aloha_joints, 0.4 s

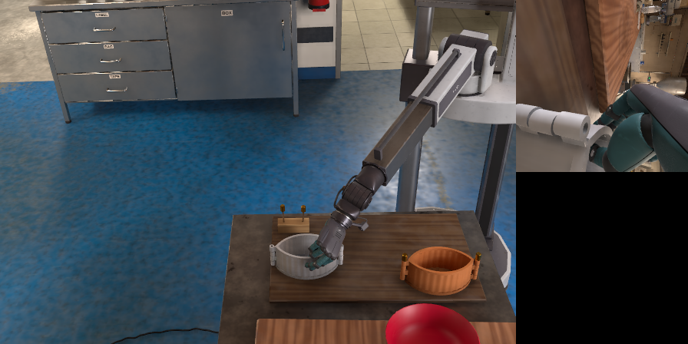R joints 18 79 288 -19 -23 -38, 913 -327 908, 22 -69 -69, 96 29 0, 15, tips 15 31 122, 23 61 123, 5 62 123, -8 29 69, -17 31 60. Torso joints 708. Base. Camera 2151 25 2121, -76 -31 -57, -33 94 -6
[0.313, 1.372, 0.288, -0.329, -0.405, -0.660, 0.16, 0.015, 0.031, 0.122, 0.023, 0.061, 0.123, 0.005, 0.062, 0.123, -0.008, 0.029, 0.069, -0.017, 0.031, 0.060, 0.708, 0.000, 0.000, 0.000]

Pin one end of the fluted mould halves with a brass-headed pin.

[0.312, 1.376, 0.287, -0.327, -0.408, -0.662, 0.22, 0.015, 0.030, 0.122, 0.024, 0.064, 0.123, 0.006, 0.065, 0.123, -0.008, 0.031, 0.074, -0.018, 0.031, 0.068, 0.708, 0.000, 0.000, 0.000]
